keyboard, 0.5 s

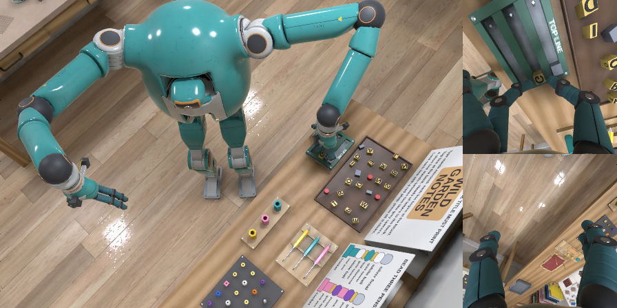R -500 1022 383, 0 100 0, 100 0 0, 126, tips 0 -75 146, 12 74 147, -12 74 147. L 172 1311 651, 2 100 -2, 38 -2 -92, 66, tips 0 22 144, 12 -104 128, -12 -19 148. Base. Camera 1361, -11 89 45, 99 12 0

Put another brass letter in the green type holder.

L> d75 r11 i2 e26 j1 x1 thumb 0 -1 1 middle 0 -1 -1
